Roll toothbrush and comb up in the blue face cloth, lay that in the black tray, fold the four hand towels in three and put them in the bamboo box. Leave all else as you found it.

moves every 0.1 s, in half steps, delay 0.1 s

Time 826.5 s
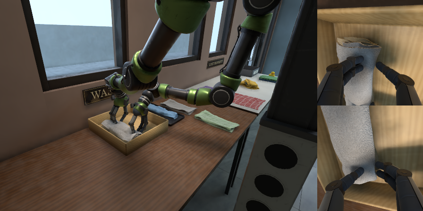C524 R477621447484597480563526573024t500478646i512519647m488521647e575562435 L447621473484597480564526573026t500521646i512478647m488478647e486535400

R499500497t500506500i500494500m500495500 Lt500495500i500506500m500505500
R499500497t500506500i500494500m500495500 L499498497t500495500i500506500m500505500
Rt500506500i500494500m500494500 L499498495t500495500i500506500m500506500
R499500497t500506500i500494500m500494500 Lt500495500i500507500m500506500
R498500496t500507500i500494500m500494500 Lt500495500i500507500m500506500
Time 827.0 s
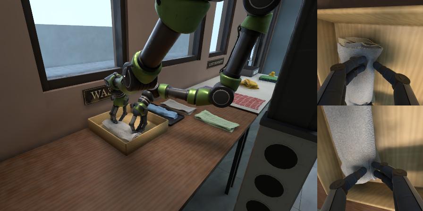C524 R476621446484597480564526573011t500484646i512511647m488514647e575562435 L446621472484596480564526573014t500514646i512483647m488483647e486536400

Rt500507499i500494499m500494499 Lt500494500i500507499m500507499
Rt500507499i500493499m500494500 L501500498t500494500i500508499m500507499
R501500498t500508499i500493499m500494500 Lt500494500i500508499m500508499
Rt500502499i500493499m500494500 Lt500498499i500508499m500503499
Ri500497499m500493499 Li500509499
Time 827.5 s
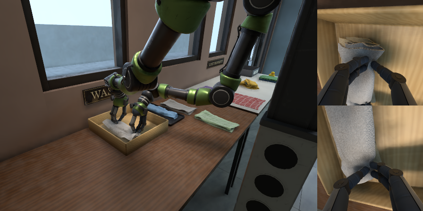C524 R476620446484597480564526573001t500489647i512507648m488507648e575561435 L446621472484596480564526573005t500510647i512489648m488486648e486536399

Rt500507497i500494497m500495498 Lt500495498i500505498m500505498
Rt500515494i500489495m500492496 Lt500489496i500509496m500510497
Rt500521491i500485493m500488493 Lt500482492i500513493m500515494
Rt500521490i500484492m500487493 Lt500480490i500517492m500518493
Rt500518491
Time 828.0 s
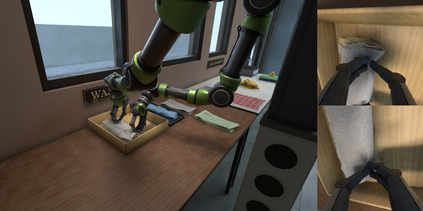C524 R476621446484597480564525573000t500493645i512504647m488504647e575561435 L446621472484596480564526573001t500507646i512490648m488488648e486536399

hold
Lm500516493
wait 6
R503494499499500502500i500486493
R503488499495500504500t500508494i500493495m500495496
R503480502494502506500t500493499i500508499m500510499
R503476502491502507500t500481501i500519500m500516500
R504480505490500508500t500478501i500522500m500523501
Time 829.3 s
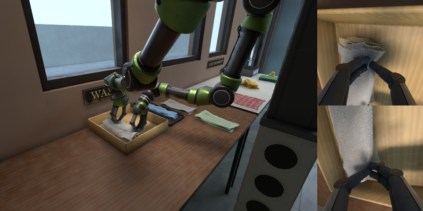C524 R476618446481596477563530572004t500489644i512510646m488510645e576562435 L446621472484596480564526572000t500506645i512490648m488488648e486536399

R506488506489500510500t500483501m500517501
R507492509489500510500t500492500i500509500
R508494507488500509500t500498500
R505494508488500509500
R505496508487500511500
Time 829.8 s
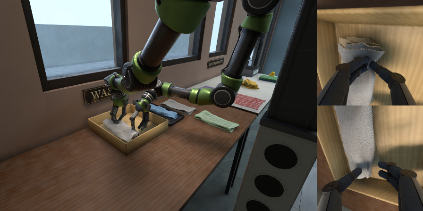C524 R477616448475592469561539569037t500472645i512526646m488526646e577562435 L446621472484596480564526572000t500506645i512490648m488488648e486536399

R505496508488500512500
R507496509489500510500
R506500506489500510500
R506504506488500509500
R503510502488500509500
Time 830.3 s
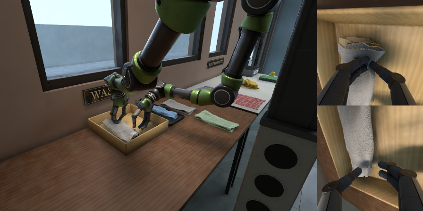C524 R478615449468587461558550565037t500472645i512526646m488526646e578562436 L446621472484596480564526573000t500506645i512490648m488488648e486536399

R503512502490500508500
R502512501491500507500
R503510499494500506500
hold
hold
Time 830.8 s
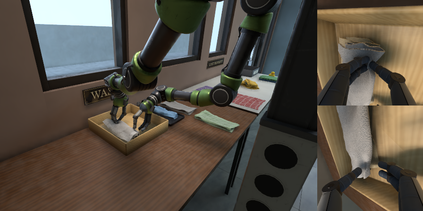C524 R478618450464582455555557561037t500472645i512526646m488526646e577562437 L446621472484596480564526573000t500506645i512490648m488488648e486536399

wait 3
L501498498
R500500500 L503492499503500499500
R497500501 L503486499
L504482500504500498500
R496500500 L504478500
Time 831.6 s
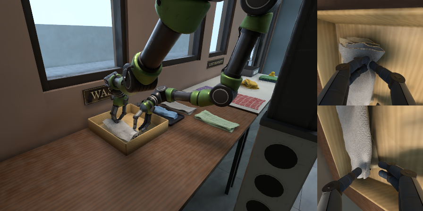C524 R478618450464582455555558561037t500472645i512526646m488526646e577562437 L446620472484597480564526573000t500506645i512490648m488489647e486537399

R496500500 L504474500502500497500
R495500501 L504470500504500498500
R496500502 L503470502504500498500
R496500502501500498500 L504472500504500498500
R497500501 L504476500502500497500
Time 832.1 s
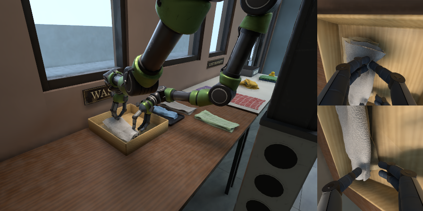C524 R477618450464582455555558561037t500472645i512526646m488526646e576561438 L447614473486597483564522573000t500506645i512491648m488490647e487539396

L503480499
R498500499 L502484501501500498500
hold
hold
hold
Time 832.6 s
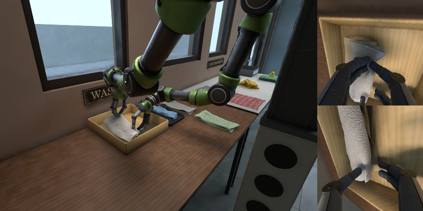C524 R476619451464582456555557561037t500472645i512526646m488526646e575561438 L447611473487598484564521574000t500506645i512491648m488490647e487539396

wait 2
R500498496499498502500t500495500i500505500m500505500
R497498493
R493498491496500502500
R492500490496500502500
R489500487495500504500
R488498486495500504500
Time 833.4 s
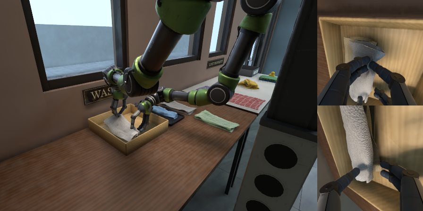C524 R475619450463581454554559560046t500468645i512531646m488531646e574561439 L447611473487598484565521574000t500506645i512491648m488490647e487539396

R489498484495500504500
R488498486
R489498484
R489498484
R489500484
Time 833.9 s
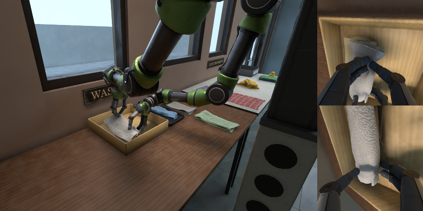C524 R473619447462579452553562559047t500468645i512531646m488531646e573561439 L447611473487598484565521574000t500506645i512491648m488490647e487539396

R489500484
R489500484
R492500486
R494500487
R496500491
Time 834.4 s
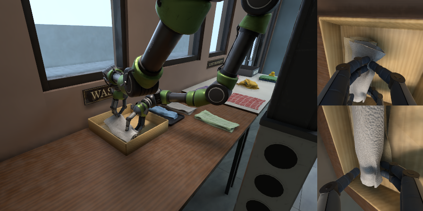C524 R470619444462579452553562559047t500468645i512531646m488531646e572561438 L447611473487598484565521574000t500506645i512491648m488490647e487539396

R497498493
hold
hold
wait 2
R503500499t500504500i500495500m500496500
hold
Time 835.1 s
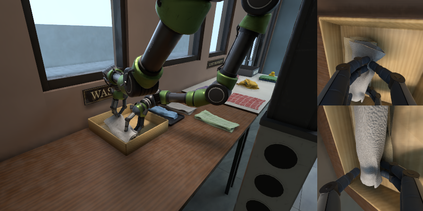C524 R469619443462579452553562559047t500468645i512531646m488531646e572561438 L447611473487598484565521574000t500506645i512491648m488490647e487539396

R503500499t500504500m500496500
R503498499t500504500i500495500m500496500
R503498502t500504500i500496500m500496500
Rt500504500i500496500m500496500
Rt500504500i500496500m500496500
